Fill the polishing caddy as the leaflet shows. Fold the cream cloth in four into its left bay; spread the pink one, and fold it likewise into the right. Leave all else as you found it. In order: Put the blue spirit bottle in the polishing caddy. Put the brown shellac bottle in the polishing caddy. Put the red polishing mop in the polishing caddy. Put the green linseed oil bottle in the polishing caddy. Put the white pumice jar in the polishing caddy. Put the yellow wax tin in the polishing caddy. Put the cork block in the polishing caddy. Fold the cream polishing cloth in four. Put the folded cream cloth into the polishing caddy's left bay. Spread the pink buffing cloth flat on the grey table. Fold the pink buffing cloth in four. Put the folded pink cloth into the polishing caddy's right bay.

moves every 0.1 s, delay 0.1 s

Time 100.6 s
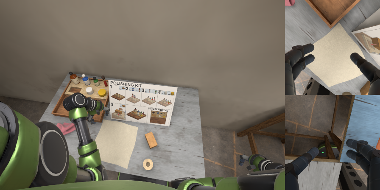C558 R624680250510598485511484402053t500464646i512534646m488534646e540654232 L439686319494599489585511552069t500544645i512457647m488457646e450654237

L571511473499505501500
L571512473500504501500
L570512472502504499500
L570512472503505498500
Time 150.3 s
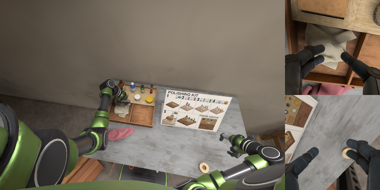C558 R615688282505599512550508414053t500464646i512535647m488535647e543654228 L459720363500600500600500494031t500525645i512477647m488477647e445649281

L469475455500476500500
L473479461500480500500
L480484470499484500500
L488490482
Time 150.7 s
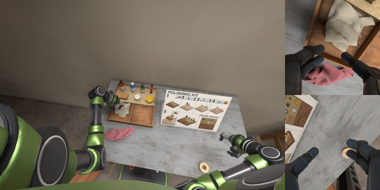C558 R615688282505599512550508414053t500464646i512535647m488535647e543654229 L449712350500600501598500520032t500525645i512476647m488476647e444654262

hold
hold
hold
hold
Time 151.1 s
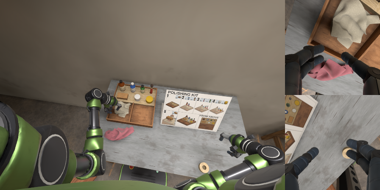C558 R615688282505599512550508414053t500464646i512535647m488535647e543654229 L447710347500600500597500526032t500525645i512476647m488476647e445655257

L500505506501504500500t500498500i500502500m500502500
L501511513501509500500t500495499i500504499m500504499
L502517523500516500500t500498500i500502500m500502500
L502521530500520500500t500494499i500505499m500505499
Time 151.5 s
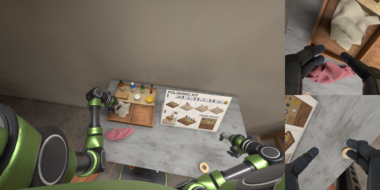C558 R615688282505599512550508414053t500464646i512535647m488535647e543654229 L447713350500600500598500519027t500523645i512478646m488478646e444654260

L503523533500522500500t500501501i500499501m500499501
L503522531501521500500
L502518525501518500500
L501513518501514500500i500499500m500499500
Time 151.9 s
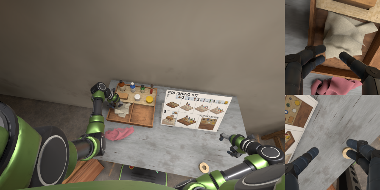C558 R615688282505599512550508414053t500464646i512535647m488535647e543654228 L448721360500600500600500494027t500522645i512479647m488478647e442651275

L501507510
L501503504500504500500
hold
hold
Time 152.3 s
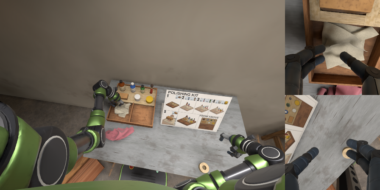C558 R615688282505599512550508414053t500464646i512535647m488535647e543654228 L448724364500600500599500484028t500523646i512478647m488478647e442649283

hold
L499511500
L499522501
L499528501
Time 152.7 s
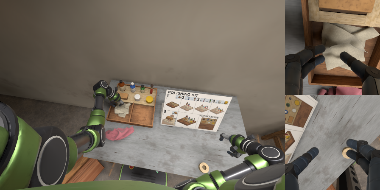C558 R615688282505599512550508414053t500464646i512535647m488535647e543654228 L448726365500600500599500483028t500523646i512478647m488478647e442648284

L499525501
L500520500
L500513500
L500507499
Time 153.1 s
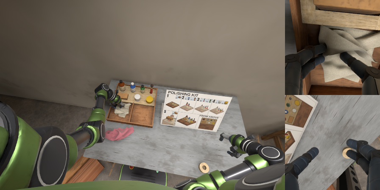C558 R615688282505599512550508414053t500464646i512535647m488535647e543654228 L448735365500600500599500484028t500523646i512478647m488478647e441646289

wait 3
L500501499
hold
L500501499
hold
hold
Lt500495500i500505500m500505500
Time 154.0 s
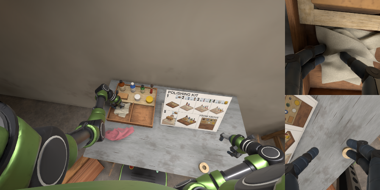C558 R615688282505599512550508414053t500464646i512535647m488535647e543654229 L448736366500600500599500483028t500523646i512478647m488478647e441646289

hold
Lt500495500i500505500m500505500
Lt500495500i500506500m500506500
Lt500495500i500506500m500506500
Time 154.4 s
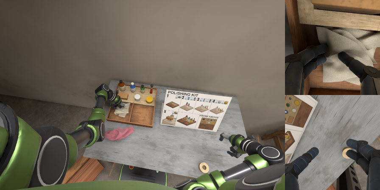C558 R615688282505599512550508414053t500464646i512535647m488535647e543654229 L448736366500600500599500483020t500519646i512482647m488482647e441646289

Lt500495500i500506500m500506500
Lt500495500i500506500m500506500
Lt500494500i500506500m500506500
Li500507499m500507499
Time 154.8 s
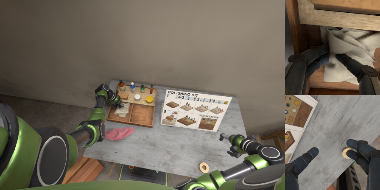C558 R615688282505599512550508414053t500464646i512535647m488535647e543654229 L448736366500600500599500483010t500514646i512488647m488487647e441646289

Lt500494500i500507499m500507499
Lt500494499i500507499m500507499
Lt500499499i500506499m500507499
Li500507499m500503499
Li500508499
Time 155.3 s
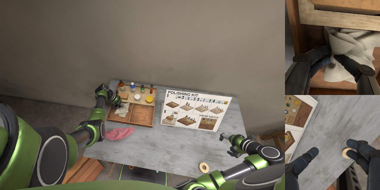C558 R615688282505599512550508414053t500464646i512535647m488535647e543654229 L448736366500600500599500483002t500511646i512492648m488492648e441646290

Lt500491497i500507497m500508497
Lt500478490i500515492m500517492
Lt500468481i500524485m500526486
Lt500466478i500527483m500528484
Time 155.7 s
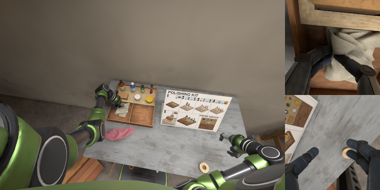C558 R615688282505599512550508414053t500464646i512535647m488535647e543654229 L448736366500600501599500484000t500510646i512494648m488493647e441646289

hold
Lt500468479
hold
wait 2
L503491497500500499500
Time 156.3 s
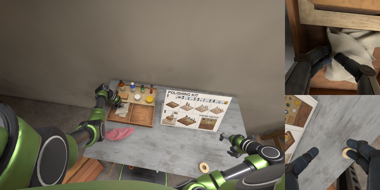C558 R615688282505599512550508414053t500464646i512535647m488535647e543654229 L448736366500600500599500484000t500509645i512494647m488493647e441646289

L506481495
L509471493
L510466492499500499500i500526484m500527484
L512465491
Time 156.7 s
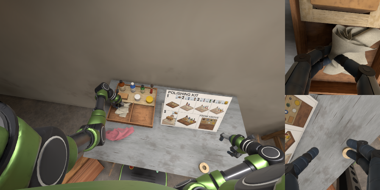C558 R615688282505599512550508414053t500464646i512535647m488535647e543654228 L450729364501600500599500484000t500508644i512495647m488493647e442648285

L513466491499500497500
L515469490499500496500
L516471490499500494500
L517473489498500493500
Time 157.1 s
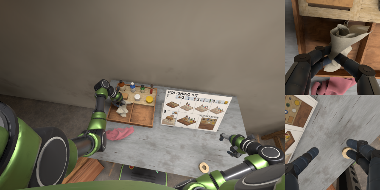C558 R615688282505599512550508414053t500464646i512535647m488535647e543654229 L455718361504600499599496484000t500508644i512495647m488493647e443650280

L517475489498500492500
L518476488498500492500
L518477488499500491500
L517478489499500492500
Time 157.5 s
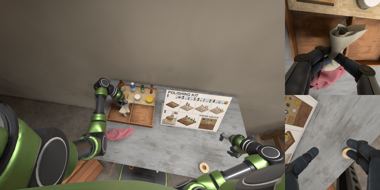C558 R615688282505599512550508414053t500464646i512535647m488535647e543654228 L462709357513599497598487484000t500508644i512495647m488493647e444651276

L515482490499500493500
L510488493499500495500
hold
hold
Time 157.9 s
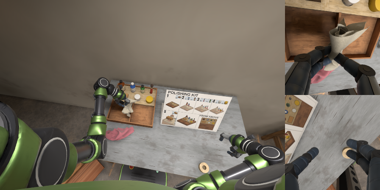C558 R615688282505599512550508414053t500464646i512535647m488535647e543654229 L467703354521598497597479484000t500508644i512495647m488493647e444652273

hold
hold
hold
hold
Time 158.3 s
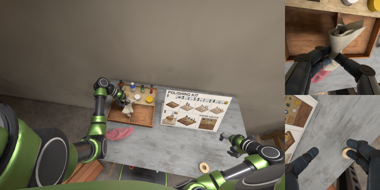C558 R615688282505599512550508414053t500464646i512535647m488535647e543654228 L467703354521598496596479484000t500508644i512495647m488493647e444652273

hold
hold
hold
hold
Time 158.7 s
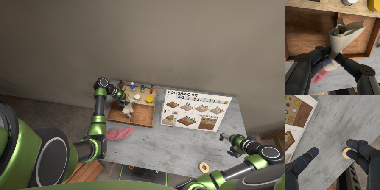C558 R615688282505599512550508414053t500464646i512535647m488535647e543654228 L467703354521598496596479484000t500508644i512495647m488493647e444652273

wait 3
L498510500500500498500
L495521501499501496500
L492530502499501495500
L490533503499500495500
